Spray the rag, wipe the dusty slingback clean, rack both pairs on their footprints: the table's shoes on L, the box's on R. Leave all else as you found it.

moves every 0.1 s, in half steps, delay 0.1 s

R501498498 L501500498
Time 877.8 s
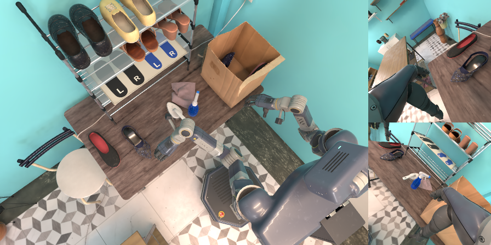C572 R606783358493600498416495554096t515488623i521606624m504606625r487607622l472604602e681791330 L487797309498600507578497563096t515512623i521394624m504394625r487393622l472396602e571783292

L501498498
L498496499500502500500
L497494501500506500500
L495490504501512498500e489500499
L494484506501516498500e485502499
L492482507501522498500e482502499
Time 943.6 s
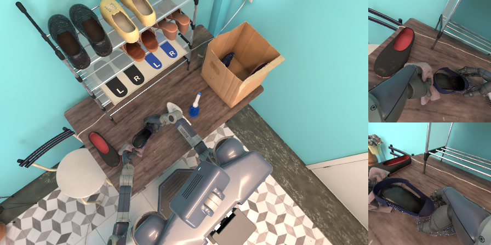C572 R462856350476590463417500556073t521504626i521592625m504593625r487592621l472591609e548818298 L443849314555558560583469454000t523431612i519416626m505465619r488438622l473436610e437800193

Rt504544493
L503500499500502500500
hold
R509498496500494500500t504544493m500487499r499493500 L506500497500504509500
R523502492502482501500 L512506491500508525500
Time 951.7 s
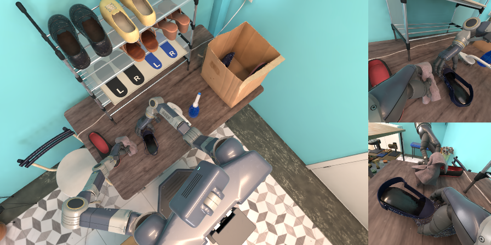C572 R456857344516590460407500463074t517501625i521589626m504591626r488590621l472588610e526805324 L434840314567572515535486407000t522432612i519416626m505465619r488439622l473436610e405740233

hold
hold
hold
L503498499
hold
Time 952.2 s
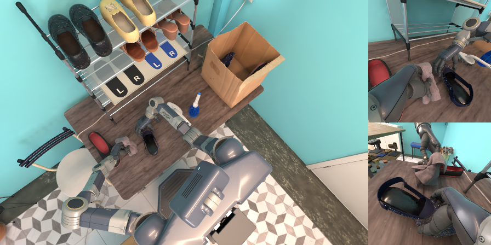C572 R456857343516590460407500463074t517501625i521589626m504591626r488590621l472588610e526805324 L434840313567572515535486407000t522432612i519416626m505465619r488439622l473436610e405740233

hold
hold
hold
hold
hold
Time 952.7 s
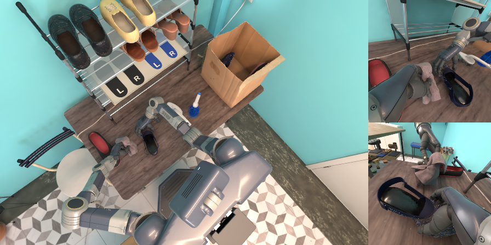C572 R456857343516590460407500463074t517501625i521589626m504591626r488590621l472588610e526805324 L434839314567572515535486407000t522432612i519416626m505465619r488439622l473436610e405740233

hold
hold
hold
hold
hold
R501484498 L503472499e499482493
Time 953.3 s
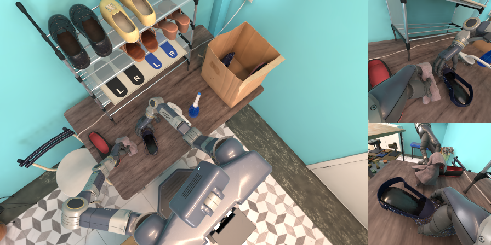C572 R456857343516590460407500463074t517501625i521589626m504591626r488590621l472588610e526805324 L434839314567572515535486407000t522432612i519416626m505465619r488439622l473436610e405740233

R503474495500496500500 L501442494502500501500e500458484
R508494481505480498500 L496432477507502508500e498450458
R512526470511464497500 L493436458512502516500
R514548462515456497500 L487444440518504521500
R516560459517452498500 L483456427522504526500
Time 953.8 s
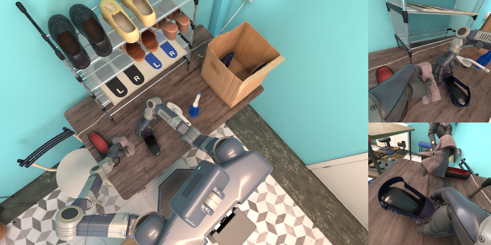C572 R457857340522592469415503447073t519501625i521589626m504590625r488589621l472588610e524803324 L433825307561577519535495406000t522431612i519416626m505465619r488439622l473436610e405729216

R524582444517446493500r500493501 L483464422523504529500
R526598439516446491500t497549492r500493501 L481466421523506529500
R499500502498502499500t494551493r500504502 L497504505499500497500 B500500500
R501498510493512496500 B500500500
R499498515
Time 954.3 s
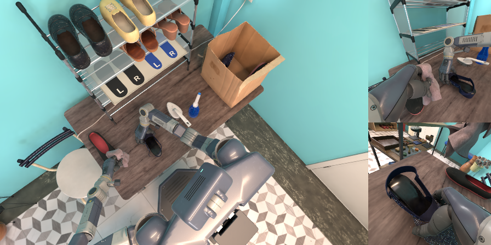C572 R457860337524596487432507427071t525500624i521586626m503586624r487584620l472588610e522802324 L430820297551582527532510406000t523431611i519416626m505465619r488439622l473436610e406731202

Rt495548493i499477497m501490499r500500501
Rt496547492m501488499r500493501
hold
hold
hold
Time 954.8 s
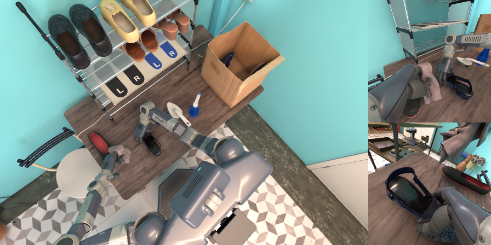C572 R456860338524596486431507428071t523503625i521589626m503589625r487587621l472588610e522802324 L430820297551582526533510406000t523431611i519416626m505465619r488439622l473436610e407731201

R505506498499500497500
hold
hold
hold
hold
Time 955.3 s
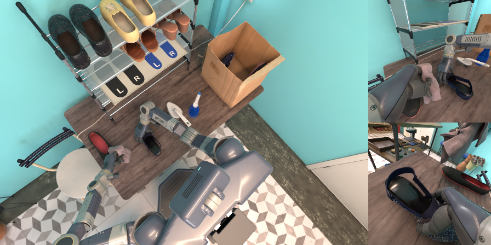C572 R456860338523596486431507428071t522503625i522589626m503589625r487587621l472588610e522802324 L430820298551582526533510406000t523431611i519416626m505465619r488439622l473436610e407731202

hold
hold
hold
Rt498546493m501487499
hold
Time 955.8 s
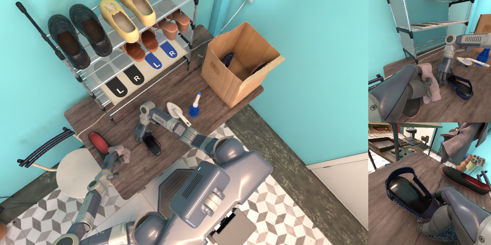C572 R456860338523596486431507428071t523503625i522589626m503589625r487587621l472588610e522802324 L430820298551582526533510406000t523431611i519416626m505465619r488439622l473436610e407731202

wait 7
Le499508493
Le500516488
Le500518487
Rt499546492 Le500514491
Rt499542494i499477498m501489499r500494500 L503498499e501516489
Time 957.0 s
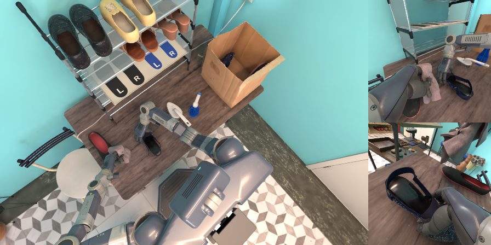C572 R456860338523596486431507428071t523503625i522589626m503589625r487587621l472588610e522802324 L430820298551582526533510406000t523431611i519416626m505465619r488439622l473436610e407734199

R505496496500500496500t499519500i499490500m500495500r500497500 L503478499e503492490
R506480494500498496500t500499500i500501500m500500501r500501500 L501454498e506460497
R498472483502484496500t500498500i500501500m500501500r500501500l500502499 L491442491503504506500e512452486
R493476467506466497500t500497500i500502500m500502500r500503500l500503499 L478442477508508511500e519466460
R488486450509454496500t499497500i500503500m500504499r500504500l500504499 L460454465513512518500e523494442
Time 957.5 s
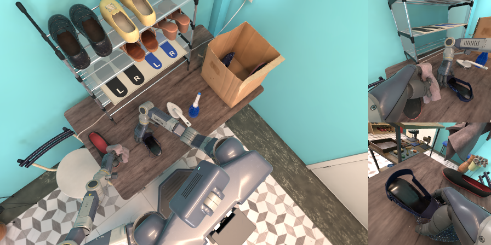C572 R455856334527596492441510420077t523500625i521591626m503592625r487589621l472589609e520801323 L427809295548584527530514405000t523431611i519416626m505465619r488439622l473436610e410726193

R487494445509448496500t497491500i500510500m501511500r500513500l499510496 L448470453517516523500e525518434
R486498442509444496500t495490499m501513501r501515500l500510496 L442480448519518524500e526530436
R488500443511444497500t493493498i500508498l500508496 L439484449518518526500e526536439
R491500445511444497500t493497499l500506497 L441484450518520526500e525536450
R497500446507446495500t495498499 L442484448518520526500e523536458
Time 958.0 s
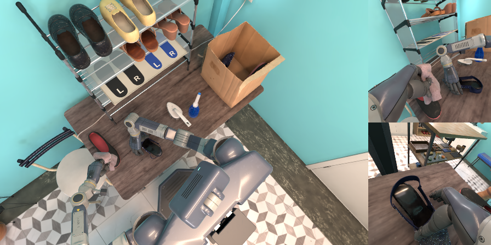C572 R452855320528594518490521403096t516487623i521601626m503606626r488605621l472602604e509796319 L410803281532588535508534406000t523430611i519416626m505465619r488439622l473436610e418733175

R505498450505446496500t497500500 L442484448518518526500t497491493
R510498453504446497500t498502500 L441486450518518526500
R519500458500446496500t499503501 L443486450518518526500
R526498462498444495500t499505501 L447486455517516523500
R535498465496444495500t499505502 L460490465513512518500
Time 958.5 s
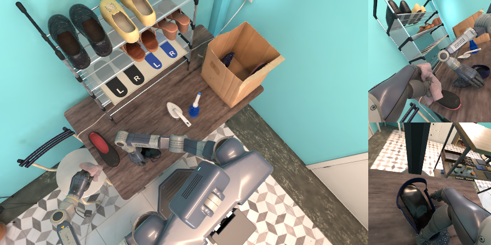C572 R454855308518593533542523412096t513485622i521600626m503606626r488606621l472604603e505795312 L393799268517587546482548414000t523430611i519416626m505465619r488439622l473436610e424742167

R544500469492446493500t500505502 L476492478508510511500
R547500476492450493500i500505498 L490494490503506506500
R547500480490456492500t500507502i500506498
R548500483490458492500i500507498e520512527
R550504484490456492500t499508503e514498549
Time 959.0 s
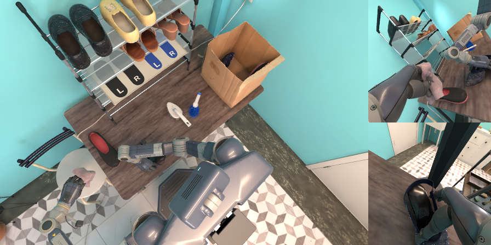C572 R465855301507594532579515440096t516485622i520604625m503606626r488606621l472604603e511800313 L389798264514587548476550417000t523430611i519416626m505465619r488439622l473436610e424744167

R552510485489458492500t498509502i501504498e510488544 L503498499
R538520489490470492500e504488525
R524530493494484494500t496515505i501501500e499496506
R514532496t494520507i501500500e497502496
R511532497t490525509i500498501
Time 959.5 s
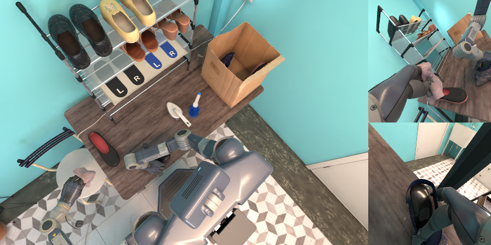C572 R472857299501595530591511461096t522474617i521609623m503606626r488606621l472604603e514798320 L389798264514587548476550417000t523430611i519416626m505465619r488439622l473436610e424744167

Rt489529510i500497501
Rt488532510
Rt486536510
Rt484538509
Rt483539509
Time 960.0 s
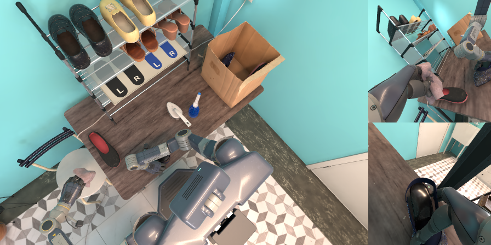C572 R471857299499595531591514461096t524477619i521606624m503606626r488606621l472604603e514799320 L389798264514587548476550417000t523430611i519416626m505465619r488439622l473436610e424744167

Rt481540508i499499501
Rt481541508i500498501
Rt481542507i500496501
Rt481544508i501494502 L501498503
Ri501494502 L503496504
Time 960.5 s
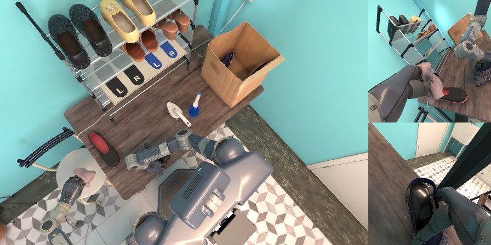C572 R471857299499595531590515460096t522477619i520608623m503606626r488606621l472604603e514799320 L389798264514587548476550417000t523430611i519416626m505465619r488439622l473436610e424744168

Rt480544507i502494502
L502498501
Rt479544508i503495502
Rt479544507
hold
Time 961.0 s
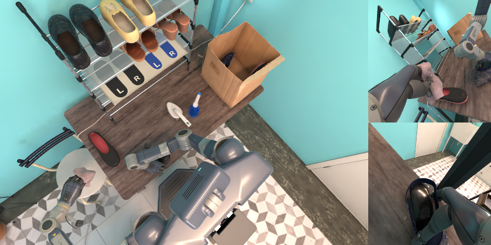C572 R471857299499595531590515459096t521476618i520605624m503606626r488606621l472604603e514799320 L389798265514587548476550417000t523430611i519416626m505465619r488439622l473436610e423744168

hold
Rt478544507i503495502
Rt478544506
Rt477544506i504495502
hold
Rt477544506
Rt476544505i504494502
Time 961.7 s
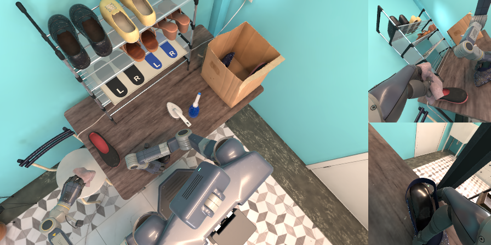C572 R471857299499595532589515457096t519478619i521604625m503606626r488606621l472604603e515799321 L389798265514587548476550417000t523430611i519416626m505465619r488439622l473436610e423744168

hold
Rt475544505
hold
R515524494i503496501
R515504494
R515478494i503498501e481480510
R510444494i502498501e465450538
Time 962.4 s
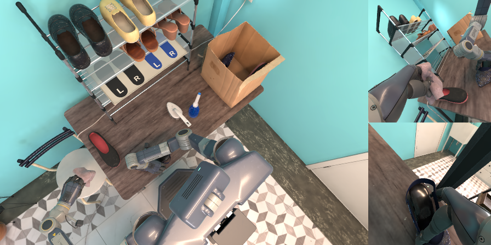C572 R472854299500595530590513458096t503494623i523604625m503606626r488606621l472604603e514798322 L389798265514587548476550417000t523430611i519416626m505465619r488439622l473436610e424744168

R505416496495498488500t492526501e453422556
R495406493492516482500t502508501i499497501e446410545
R485410482486538472500t514479501i498501500e444412524
R476412473479552475500t517472499i498503499e460426519
R474414472474556486500t515482499i498500500m500498500r500496501l500498501e486442529
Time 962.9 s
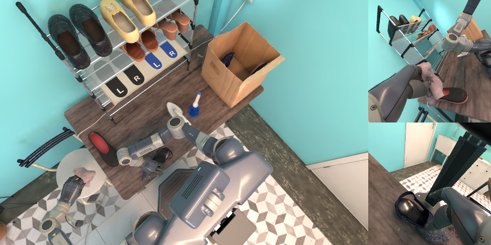C572 R470831294522596517579493440088t507500626i522602626m504606626r488606621l472604603e502777333 L389798265514587548476550417000t523430611i519416626m505465619r488439622l473436610e424744167

R474420477480560498500t508496499i499497500m500496500r500494501l500497502e508448543
R472428480493562508500r500494500e524462547
R474440488507562513500t501502500i500496500m500496500r500496500l500498501e531476544
R479456497517560511500m500496500r500497500l500497502e532482538
R483472507526558507500m500496500e528480531
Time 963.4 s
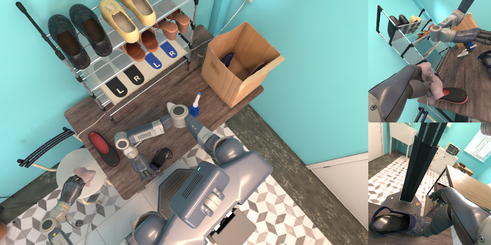C572 R463814289520598503536495407086t515497625i521597626m504600626r488598622l472599605e508768344 L389798265514587548476550417000t523430611i519416626m505465619r488439622l473436610e424744167

R486482513529558505500t500501500m500501500
R491490516528556504500t500512501i500494501m500498500
R494496519529556502500t500501500i500501500m501500500
R495500522529556502500t500511501i500495501m500496500
R496502523526556503500t500494499i500502499m500498500
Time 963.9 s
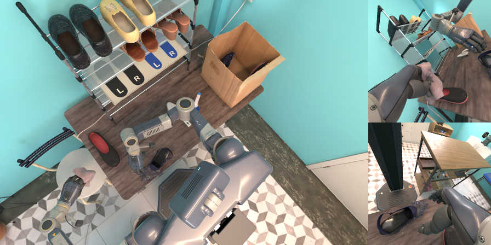C572 R460811295523595520477526406074t515506626i521593627m504597626r488597622l472598606e514763351 L389798265514587548476550417000t523430611i519416626m505465619r488439622l473436610e424744167

R498506524523558504500
R500508525522560505500
R501508528519560506500
R503510529518560510500
R503510529515560510500t500499500e525490516
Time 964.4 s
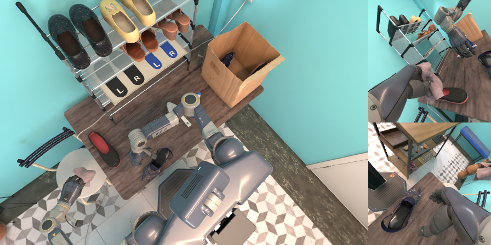C572 R459813302530593523433538436083t515498624i521596625m504596626r488597622l472598606e521760356 L389798265514587548476550417000t523430611i519416626m505465619r488439622l473436610e424744167

R503512529513560514500
R504512530512560516500
R505512528508558518500
R506514531505558521500
R506514531501558523500e537522507
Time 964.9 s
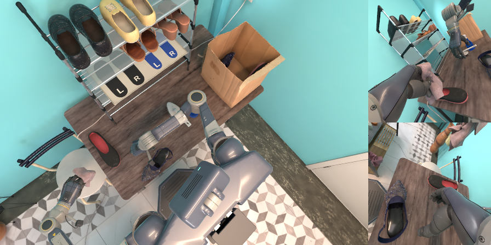C572 R459817310526595514405528487084t515497624i521596625m504596626r488597622l472598606e529762359 L389798265514587548476550417000t523430611i519416626m505465619r488439622l473436610e424744167

R507516529500558525500
R509516530498556529500
R508516532494554531500
R508516532492552532500
R511518531490552535500e562556482
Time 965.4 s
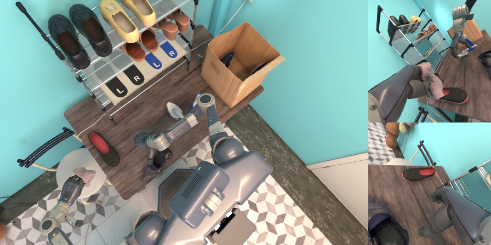C572 R460822319499600500410500543084t515497624i521596625m504596626r488597622l472598606e543775358 L389798265514587548476550417000t523430611i519416626m505465619r488439622l473436610e424744167

R511520531489550537500
R511520531484546537500
R511520529481544540500
R512522532480542541500e586560442
R512522532479540543500e583550436
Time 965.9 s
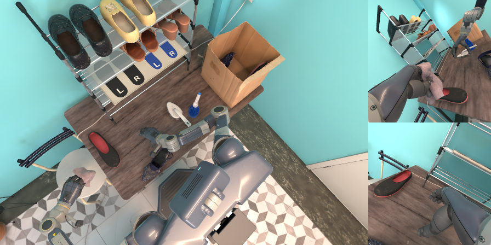C572 R460827326465593491437483576084t515497624i521596625m504596626r488597622l472598606e566792347 L389798265514587548476550417000t523430611i519416626m505465619r488439622l473436610e424744167

R513524530473536545500e581544428
R513526530471532545500e576538423
R515528531470528543500e562528429
R515528531470524538500e549518440
R513522523477518530500e531512451
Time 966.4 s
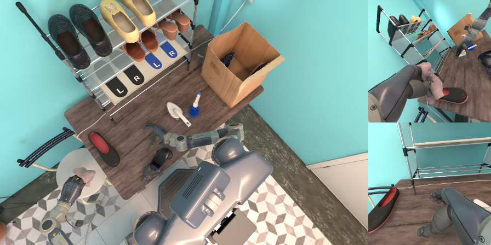C572 R462834335426565484471490595084t515497624i521596625m504596626r488597622l472598606e585801328 L389798265514587548476550417000t523430611i519416626m505465619r488439622l473436610e424744167

R508514514485512519500
R505508507492506510500
hold
hold
hold
hold
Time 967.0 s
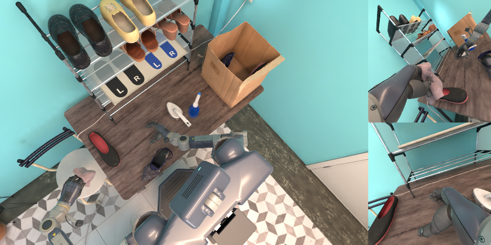C572 R462836336421559484475493597084t515497624i521596625m504596626r488597622l472598606e587802323 L389798265514587548476550417000t523430611i519416626m505465619r488439622l473436610e423744168

R504498500
hold
R504500502
hold
hold
R509500512500490500500t500502500i500498500m500498500r500498500
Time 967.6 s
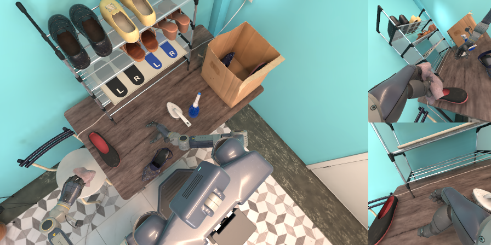C572 R463836337421559484475493597084t515497624i521596625m504596626r488597622l472598606e588802323 L389798265514587548476550417000t523430611i519416626m505465619r488439622l473436610e424744168

R516500525500480500500t500508501i500496501l500498501
R525500530500470500500t500502500i500499500l501500500
R533502527498464499500t500511501i500494501m500497500l500498501
R545504506498464499500t500497499i500501499m500500499
R554506480496464498500
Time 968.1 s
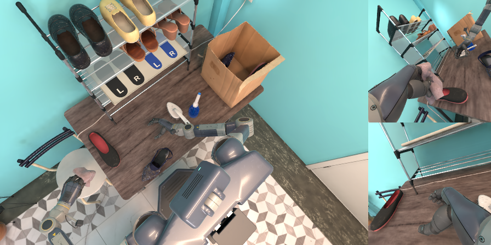C572 R472837341431560459446495584074t515503625i521592626m504593625r488595622l472596607e595786337 L389798265514587548476550417000t523430611i519416626m505465619r488439622l473436610e424744168

R565510456496464498500m500501500
R569514440496466498500i500501500
R568514434495468497500
R563514439495470497500
R547512455496478498500
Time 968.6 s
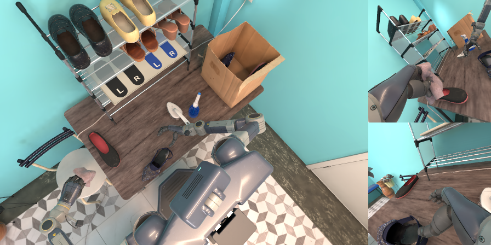C572 R489840326446559440425499566080t515499624i521594625m504594625r488595622l472595607e605775337 L389798265514587548476550417000t523430611i519416626m505465619r488439622l473436610e424744167

R529506472496486498500
R513502484498492499500
hold
hold
R502500501
R502502501t500497500i500503500m500503500r500503500l500503499
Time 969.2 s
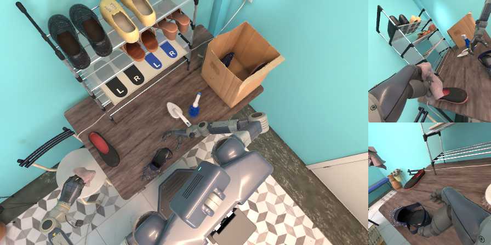C572 R493841322451559436421500561080t515499624i521594625m504594625r488595622l472595607e606773337 L389798265514587548476550417000t523430611i519416626m505465619r488439622l473436610e423744168

R499510493t500493500i500507500m500507500r500507500l500506497
R495520484
R494528478e494534481
R489534474
R484532471
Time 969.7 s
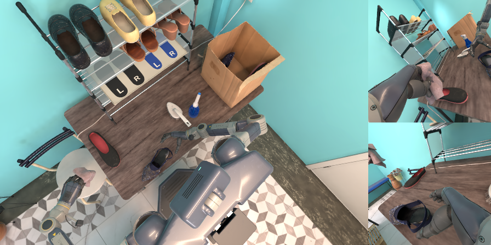C572 R491846318451559436421500561094t515492624i521601625m504601625r488602622l472600605e604780333 L389798265514587548476550417000t523430611i519416626m505465619r488439622l473436610e423744168

R480528471
R478526474
R477522476t500506500i500495500m500496500r500496500l500496502
R478518481t500512500i500488500m500489500r500489500
R482514488t500512502i500494501m500497500r500493500
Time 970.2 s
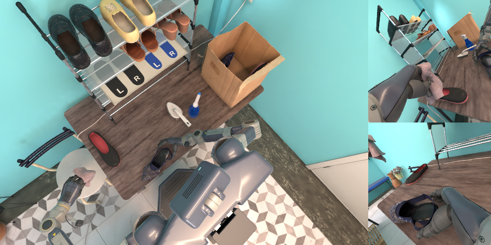C572 R485854311451559435421500561087t515496624i521597626m504598625r488599622l472598606e599789331 L389798265514587548476550417000t523430611i519416626m505465619r488439622l473436610e423744168

R486508492t500502500i500499500m500498500r500499500l500498501
R492504493t500505500i500498500m500499500r500494500l500494502
Rt501522499i499487500m500492500l500494502
Rt500500499i500499500m500497500r500499500l500499500
Rt500509499i500495500m500496500r500496500l500496501
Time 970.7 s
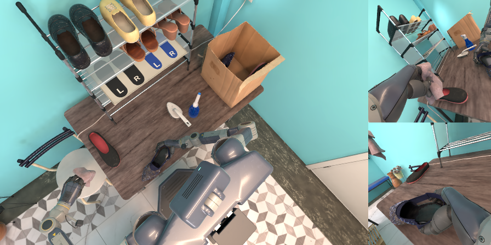C572 R482856309451559436421500561058t515514625i521585626m504590625r488588622l472590609e597791331 L389798265514587548476550417000t523430611i519416626m505465619r488439622l473436610e424744168

Rt502526494i500485498m500489498r500492500l500493501
R500500500t504544487i499474496m500484498
Rt504542485i499473495m500484498r500493500l500493500
Rt504542484i500472494m500485497r500494499l500494500
Rt504543483i500471494m501484497r500494499l500495500
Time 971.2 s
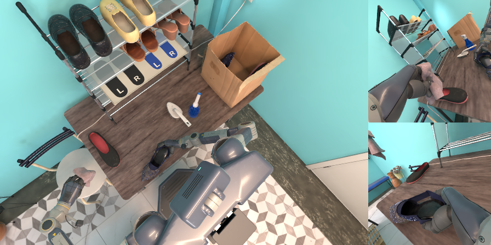C572 R482856309451559436420500561050t515518624i520583625m503583625r488583622l472580609e597791331 L389798265514587548476550417000t523430611i519416626m505465619r488439622l473436610e424744168

Rt504544483i500470494m501483497r500494499l500496500
Rt504545482i500470494m501483497r500494499
R503498499
R503496499t504547481i500469493m500482496r500494500l500498500 L505500503
R503480499 L517510514496508500500
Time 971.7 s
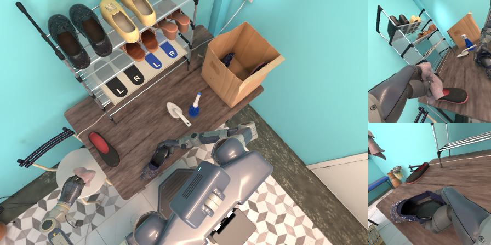C572 R482856309451559436421500561050t516517625i521582625m504582625r488582621l472577609e597791331 L389798265514587548476550417000t523430611i519416626m505465619r488439622l473436610e423744168

R497462501502500501500 L534522530491518500500
R479450509505500507500 L547532544488526500500
R456444517508498514500r500494499l500497500 L558538552485532499500
R442454523512498520500 L562540557482534499500
R441474525516500525500 L562542557484536500500
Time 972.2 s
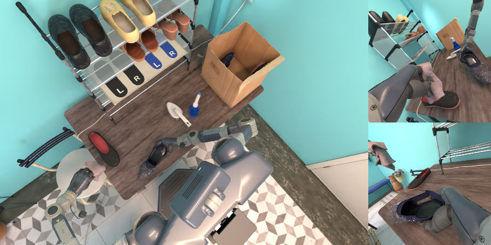C572 R475844312447559438420492560050t516517625i521582625m503581625r487581622l472576609e594790335 L401806275524591534458541419000t524430611i519416626m505465619r488439622l473436610e413744182

R456508522520500527500 L562542557484536500500
R473534515518498526500e477580396 L563540555484534500500
R486542508512500520500e474562410 L563540555484534500500
R496540503505500512500e475536445 L562542557482534499500
R500530500503500504500 L563542560482534499500
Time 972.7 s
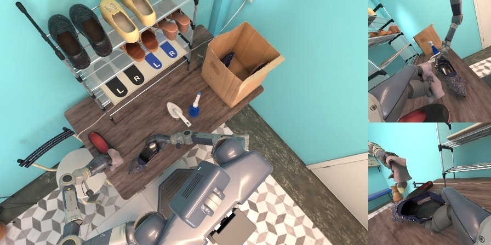C572 R465850317436554446424467556050t516517625i521582625m503581625r487581621l472576609e588806315 L418818291532594509433530432000t524430611i519416626m505465619r488439622l473436610e404747210

R502516501 L562542557485534499500
R503506499 L561540551487532500500
R503500499 L555534546487528500500
L541524534490520501500
L526516519495512502500
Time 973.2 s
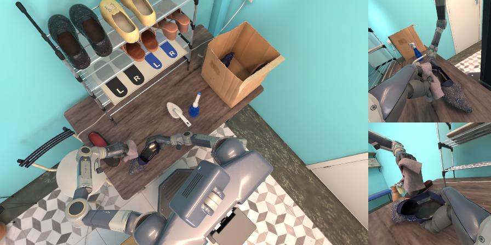C572 R465854317435554446425466556049t517517625i521582625m503581625r487581621l472576609e587807313 L433829305533593485416522451000t524430611i518416626m505465619r488439622l473436610e407753238

L512506507497506501500
hold
hold
hold
hold
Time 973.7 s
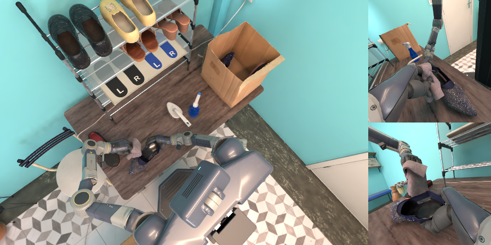C572 R465854317436554446425466556050t517517625i521582625m503581625r487581621l472576609e587807313 L435831307532593482414521454000t524430611i518416626m505465619r488439622l473436610e408754241

L500500500
R499500497 L499500497
hold
R501498498
hold
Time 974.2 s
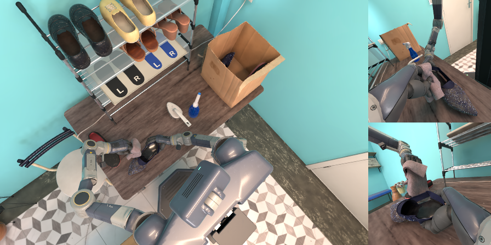C572 R465854317436554446425466556049t517517625i521582625m503581625r487581621l472576609e586807313 L435831307532593483414521454000t524430611i518416626m505465619r488439622l473436610e408754241

hold
hold
hold
hold
hold
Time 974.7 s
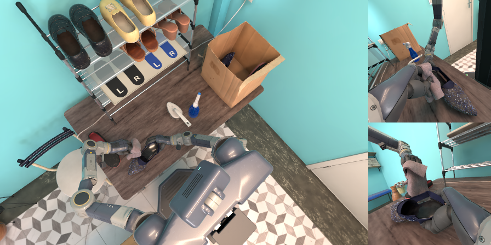C572 R465854317436554446425466556049t517517625i521582625m503581625r487581621l472576609e586807313 L435831307532593483414521454000t524430611i518416626m505465619r488439622l473436610e408754241

L505516498500502500500
L508534498500504500500
L513546498500504500500
L513552498500504500500
L512548495
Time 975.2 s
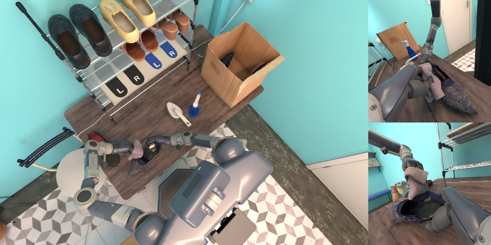C572 R465854317436554446425466556049t517517625i521582625m503581625r487581621l472576609e586807313 L436839306532593482413521456000t524430611i518416626m505465619r488439622l473436610e410761244

L511538492
L508526493
L505516496
Rt504549480i500469493m501483496r500494499l501497500 L506510497
L507508495l500501500
